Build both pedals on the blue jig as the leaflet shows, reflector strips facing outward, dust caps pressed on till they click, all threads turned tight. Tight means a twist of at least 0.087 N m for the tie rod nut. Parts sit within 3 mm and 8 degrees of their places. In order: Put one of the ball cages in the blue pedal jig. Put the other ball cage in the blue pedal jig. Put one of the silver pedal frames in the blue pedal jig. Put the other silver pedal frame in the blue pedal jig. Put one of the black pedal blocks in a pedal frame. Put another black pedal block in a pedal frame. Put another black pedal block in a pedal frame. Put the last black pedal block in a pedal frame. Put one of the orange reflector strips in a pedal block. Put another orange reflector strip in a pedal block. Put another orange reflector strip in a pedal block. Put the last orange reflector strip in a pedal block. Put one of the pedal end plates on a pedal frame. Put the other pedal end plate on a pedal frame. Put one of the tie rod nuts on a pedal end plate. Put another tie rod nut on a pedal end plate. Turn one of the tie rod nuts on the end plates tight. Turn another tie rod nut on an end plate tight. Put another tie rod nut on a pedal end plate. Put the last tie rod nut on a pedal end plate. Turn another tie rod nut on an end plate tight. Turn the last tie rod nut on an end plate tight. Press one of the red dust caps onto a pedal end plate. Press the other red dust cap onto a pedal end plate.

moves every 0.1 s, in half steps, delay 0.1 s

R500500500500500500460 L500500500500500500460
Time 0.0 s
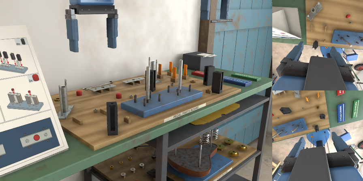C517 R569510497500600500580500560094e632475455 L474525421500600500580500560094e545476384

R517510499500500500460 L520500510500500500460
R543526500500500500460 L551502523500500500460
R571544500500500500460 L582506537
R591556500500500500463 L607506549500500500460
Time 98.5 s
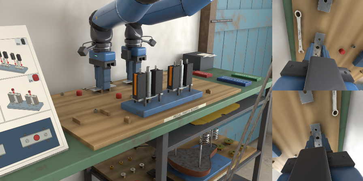C517 R498570515500600500433500574028e560482473 L471570489500600500567500426028e507486422

hold
R500498500
R500490500e502494499 L499490498e500492500
R499474498e502476499 L499474498e502476499
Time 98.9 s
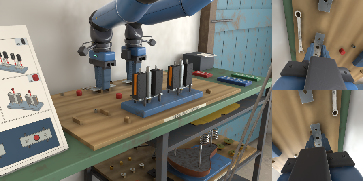C517 R498569515501600500433500574028e560482473 L471569489500600500567500426028e507485422

R499458498e503466498 L500458500e502464499
R502448499e507470496 L502448499e504466495
R503450498e507470496 L503450498e504466495
R502458499e502462499 L502458499e502460499
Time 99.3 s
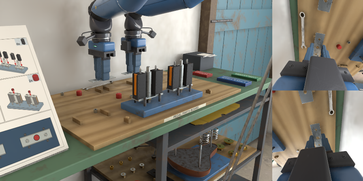C517 R498559515500600500433500574028e561475472 L471559489500600500567500426028e507478421

R500462500e498458501 L500462500e499458503
R500462500e498460501 L498462501e501460502
R500470500e495454503 L500468500e498456504
R500484500e493462504 Le497464507
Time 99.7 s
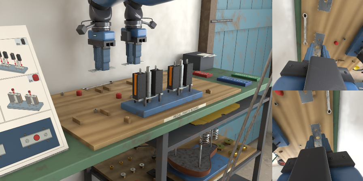C517 R498552515500600500433500574028e561468473 L471552489500600500567500426028e507471421

hold
R500500500
hold
hold
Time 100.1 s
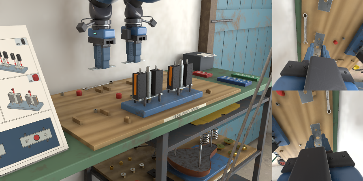C517 R498551515500600500433500574028e560463473 L471551489500600500567500426028e507467422

R512492485 L513492487
R526486471 L525486472
R536486460 L534486464
R544480450 L542480454
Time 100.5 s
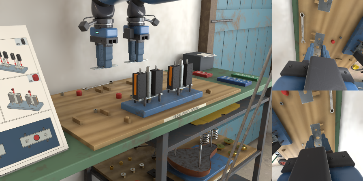C517 R501550511500600500433500574028e565471469 L474550485500600500567500426028e510473417

R553478439 L551476443
R561476432 L559474433
R568472425 L566472426
R572472420 L570472424
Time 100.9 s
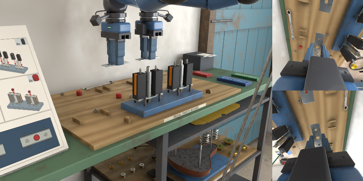C517 R513545498500600501433499574028e580486458 L486544472499600501567501426028e519486402

R568474425 L564474430
R557476437 L554478441
R541484457 L538484456
R523492473 L521490474
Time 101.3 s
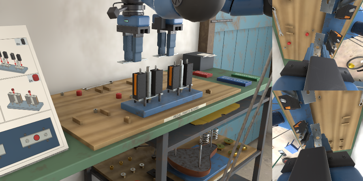C517 R527539483500600501433499574028e595494446 L499539458499600501567501426028e529494386

R510496489 L509496492
L502500499
R500500500
R500500500500502500500
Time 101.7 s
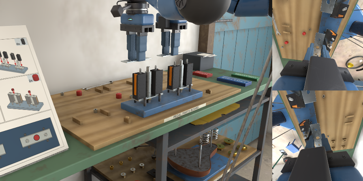C517 R529538481501600500433500574028e598495444 L501538456500600500567500426028e530495383

hold
hold
hold
hold
R511500488 L511500488500502500500
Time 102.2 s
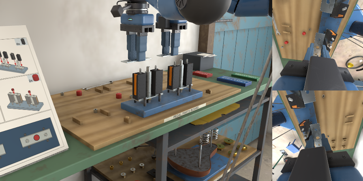C517 R529538481500600500434500575028e598495444 L501538456500600500567500426028e530495383

R523502473 L524502475500504500500
R529502467 L530502469500504500500
R529500467 L530502469500504500500
R525502472498500501500 L526502471500504500500
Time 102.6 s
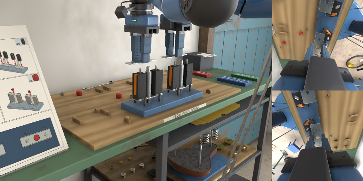C517 R533539477500600500434500575028e603496441 L505539452500600500565500424028e533496378

R519504478 L521502477
R511504488 L511504488
R502506496 L503506498
R500506500 L500508500
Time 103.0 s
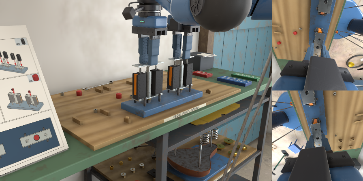C517 R537540472500600500434500575028e608497439 L509539447500600500564500423028e535497373

R500508500 L500508500
R500510500 L500510500
R502510499 L502510499
R502506499 L501506497
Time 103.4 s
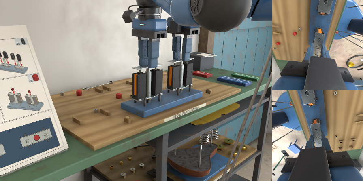C517 R537542472500600500434500575028e608497438 L509542447500600500564500423028e535497373

R500502500 L500502500
hold
hold
R500506500 L500506500
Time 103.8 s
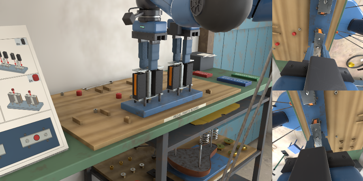C517 R537543472500600500434500575028e608497438 L509543447500600500564500423028e535497372

R500514500500500500510 L500514500500502500510
hold
R502502499 L501502497500500500500
hold
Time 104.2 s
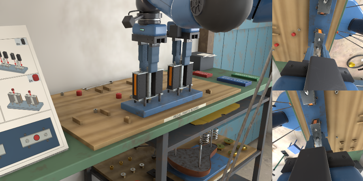C517 R537544472500600500434500575030e609497438 L509545447500600500564500423028e535498372

L500500500
hold
R500500500
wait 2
R500476500 L500474500
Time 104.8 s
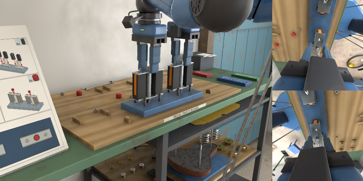C517 R537545472500600500434500575038e609498438 L509545447500600500564500423038e535498372

R500454507501500502481 L494454499500496500481
R499456534501494502500 L478458495500482500500
R497470569500488500500 L461472492500464500500
R495484599499482498500 L451484491500436500500
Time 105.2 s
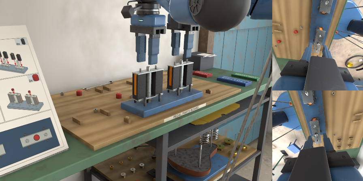C517 R537537475499600500432499574038e607497440 L507538446500600500568500427038e535497373

R494496619502478499500 L444492491500410500500
R496512615502478499500 L436498489500402500500
R497530595500480500500 L432500487500400500500
R498554559501488502500 L431498485498400501500
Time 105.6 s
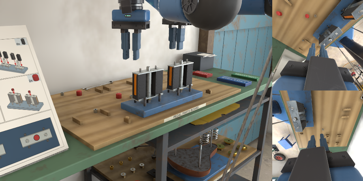C517 R536537498500600499422500562019e598494450 L495535444500600500598500479019e531497375

R500576526503496501500 L430498484498400501500
R502596506 L435502485501400502500
R500604500 L439506487501402502500
R501586497 L445516488500418500500
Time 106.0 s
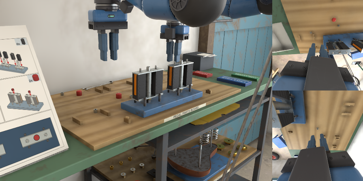C517 R536552507500600499419500558019e596493454 L480536441500600500585500553019e526496378

R501558497 L454528492500436500500
R499528498 L470552494498464501500
R499508498 L483576496
L493594497501498502500
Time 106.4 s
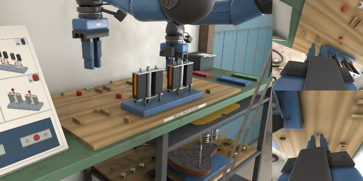C517 R536566507500600500419500558019e595492455 L469545439500600499550501587019e522495380

R502500499 L499600498
L502582499
L503554501
L503528501
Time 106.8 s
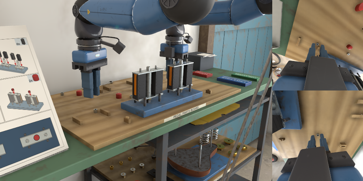C517 R536566507500600500419500558019e595492455 L469563438500600500549500587019e522495380

hold
hold
hold
hold
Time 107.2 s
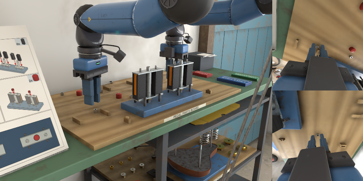C517 R536566507500600500419500558019e595492455 L469566438500600500550500587019e522495380

hold
hold
R500516500 L499510503500516500500
R500530500 L501522504499530498500
R498530501500498500500 L501528502500522500500
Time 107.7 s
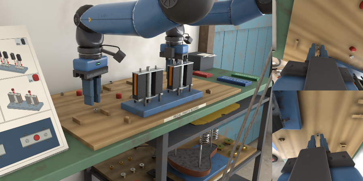C517 R536568507500600500419500558019e595492455 L469567439500600500554500584019e522495380

R498524501 L500530500
L500520500
R502502499
hold
